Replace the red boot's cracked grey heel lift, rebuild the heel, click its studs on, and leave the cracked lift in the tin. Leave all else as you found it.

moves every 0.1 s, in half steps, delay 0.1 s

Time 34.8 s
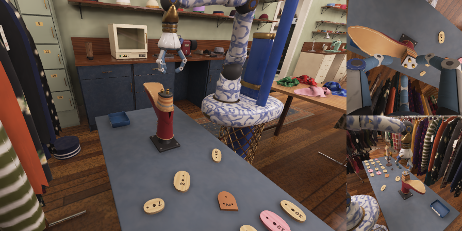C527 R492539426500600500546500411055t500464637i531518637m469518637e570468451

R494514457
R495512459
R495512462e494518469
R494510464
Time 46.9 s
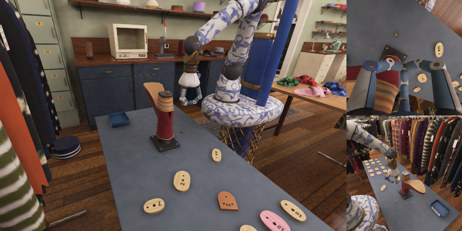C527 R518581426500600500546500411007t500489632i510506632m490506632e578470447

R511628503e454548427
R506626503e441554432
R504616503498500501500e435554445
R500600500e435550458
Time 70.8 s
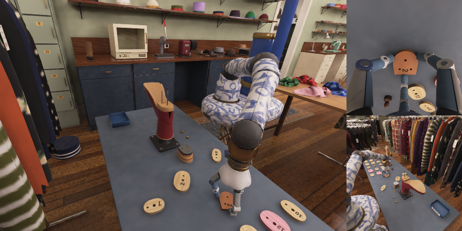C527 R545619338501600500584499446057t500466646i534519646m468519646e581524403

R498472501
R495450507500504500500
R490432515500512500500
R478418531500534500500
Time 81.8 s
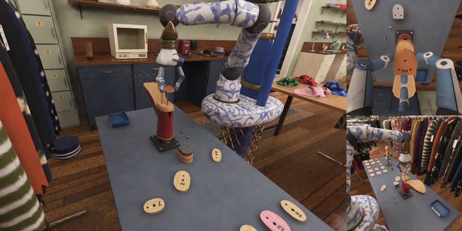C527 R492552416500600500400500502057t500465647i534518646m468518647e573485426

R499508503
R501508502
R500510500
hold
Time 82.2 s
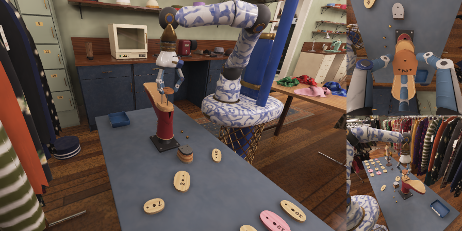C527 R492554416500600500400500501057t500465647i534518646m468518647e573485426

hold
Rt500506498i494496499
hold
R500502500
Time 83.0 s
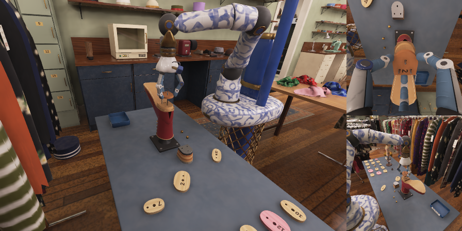C527 R492561416500600500400500501057t500466646i534519646m468519647e573488423

R500542500e498514488
R500530500
R500516500
hold
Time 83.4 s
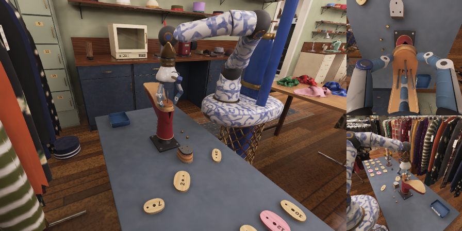C527 R492568416500600500400500501057t500466646i534518646m468518647e572490421

hold
Rt500504499i495497499m503498499
Rt500501500i498499500m501499500
Rt500499500i501500500m499500500
Rt500499500i501501500m499501500
Rt500498500i502501500m498501500
Rt500498500i502501500m498502500
Rt500493500i505503500m495503500
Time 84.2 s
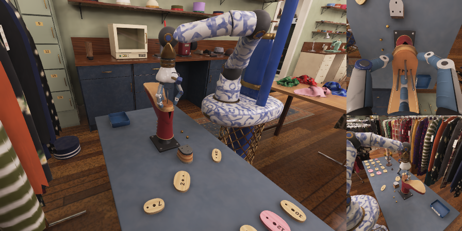C527 R492568416500600500400500501062t500463647i536520646m466520647e572490421

Rt500493500i504503500
Ri502502500m497502500
hold
Rt500499500i499500500
R500498500
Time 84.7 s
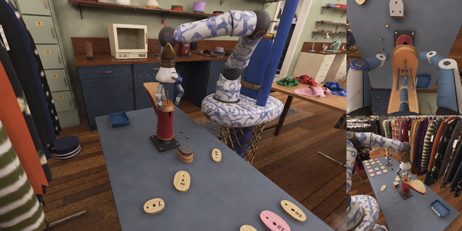C527 R492568416500600500400500501072t500456647i539522646m462522647e572490421

R500494500
R500474500
R500450500
R500430500
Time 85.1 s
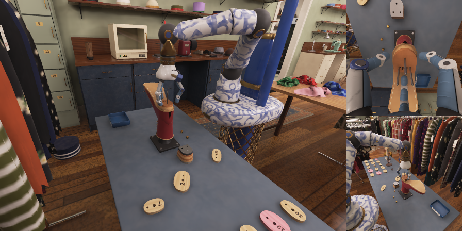C527 R492562416500600500400500501072t500456647i538522646m462522647e573488423

R503420498e506480519
R514432488500492500500e513484515
R527452471500480500500e520486512
R545476449500456500500e530486513
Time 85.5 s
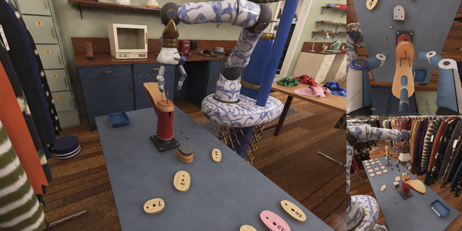C527 R494548413500600500400500494072t500456647i538522646m462522647e576484427

R560496434500434500500e537486513
R563518432502422499500e534488511
R556536436500418500500e525492509
R544558448500416500500e515498503
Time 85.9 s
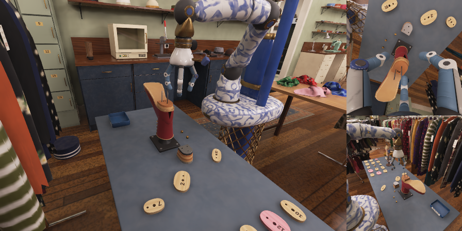C527 R507551398500600500418500443072t500456647i538522646m462522647e583482429

R535574460500416500500e508502498
R526584472500418500500e499504494
R519592480500418500500e491508491
R513594486500416500500e484512488
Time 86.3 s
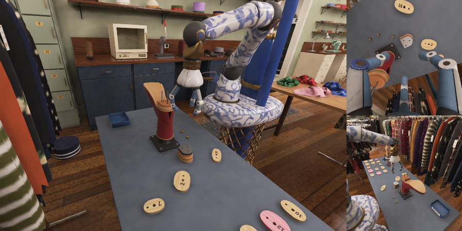C527 R513569391500600500467500405072t500456647i538522646m462522647e583483428

R509594488500416500500e478514485
R507594492500416500500e474516482
R504596495500420500500e471520482
R501594497498438501500e472526479
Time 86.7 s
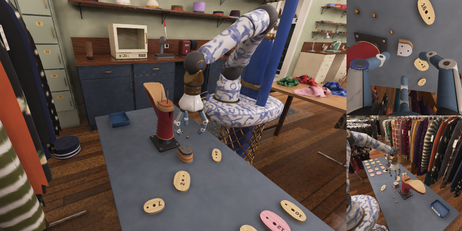C527 R515590390500600501529501404072t500456647i538522646m462522647e577487424

R502586499498460501500
R502558499500480500500
R500528500
R498510501
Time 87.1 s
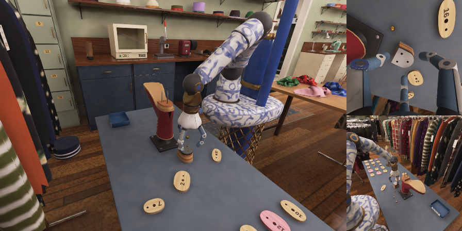C527 R515604389501600500546500411072t500456647i538522646m462522647e573492420

hold
hold
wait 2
R498508501
R498520501
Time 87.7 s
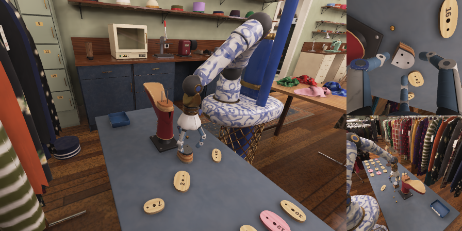C527 R515604389500600500546500411072t500456647i538522646m462522647e573492420

R497540499
R497556499
R498556501498498501500
R500544500e493524483
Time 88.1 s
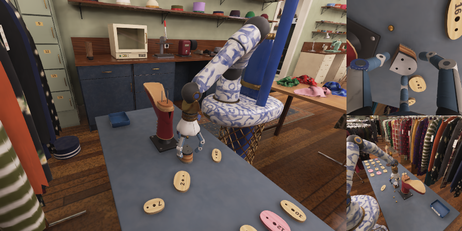C527 R515614389501600500546500411072t500456647i538522646m462522647e569497416

R501522502e500516488
Re503506496
hold
hold
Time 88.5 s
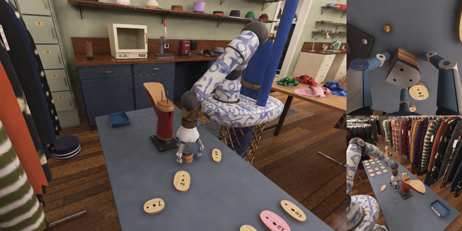C527 R515618389500600500547499412072t500456647i538522646m462522647e570500415

R500500500t500503500i498499500m502499500
Rt500505500i496498500m504497500
Rt500505500i496498500
Rt500505500i496498500m504497500
Rt500505500i496498500m505498500
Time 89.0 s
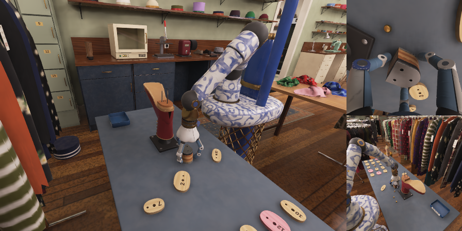C527 R515618389500600499547499412064t500461647i535520646m465520647e570500415

Rt500505500i496497500m505498500
Rt500505500i496497500m505498500
Rt500501500i499499500m501499500
Rt500504499i495497499m505497499
Rt500508498i490495498m510494497
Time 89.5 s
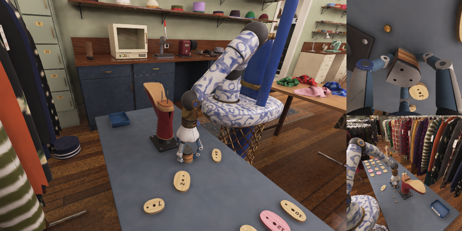C527 R515618389500600499547499412056t500466647i532518647m469518647e570500415

R500498500t500508497i490494497m511494496
R500486500i490495497
R500470500
R500444500
R499420503
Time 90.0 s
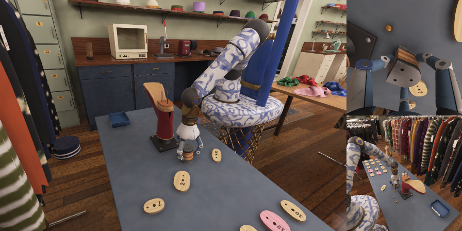C527 R515612389500600499547499412055t500466646i532518647m469518646e571496417

R499396503
R496380505e525448541
R493372508502500499500e524452544
R491372512e515454547
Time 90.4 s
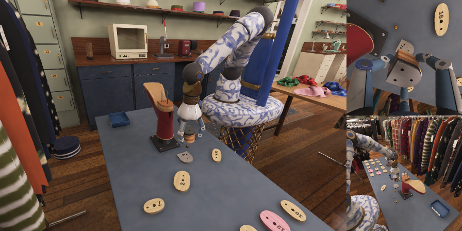C527 R514587390500600499547500412055t500466646i532518646m469518646e576484427

R486372517e507456549
R480374522e501460547
R470382533e492468543
R462394542502502499500e485474538
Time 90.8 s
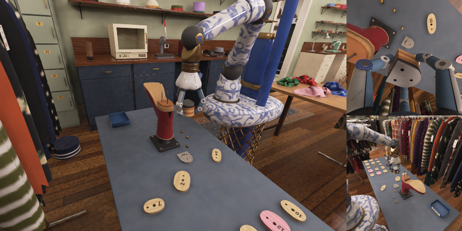C527 R509560395500600500547500412055t500466646i532518646m469518646e577475437

R453420552e478482531
R446446560e474490524
R440466566e470494517
R440480566e469498510
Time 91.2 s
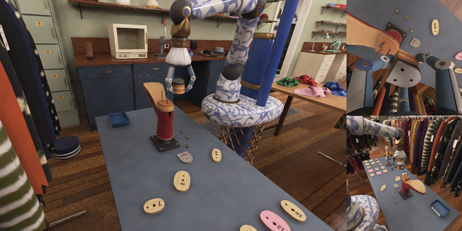C527 R498547408500600500546500411055t500466646i532518646m469518646e571472443

R454504549
R472522532
R487528514
R496522505
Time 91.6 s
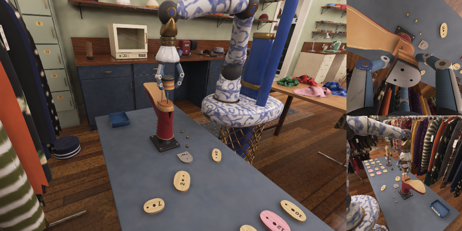C527 R491550416501600500546500411055t500466646i532518646m469518646e567473443

R500512500
hold
hold
hold
R500502500i489496497m510495498
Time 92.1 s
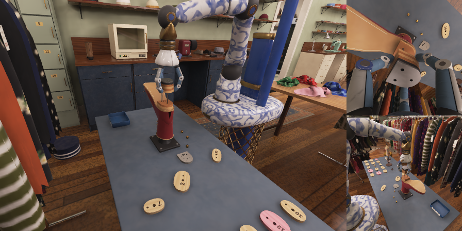C527 R491552416500600500546500411055t500466646i532518646m469518646e567473443

R498504501
R498504501
R500504500
R500506500
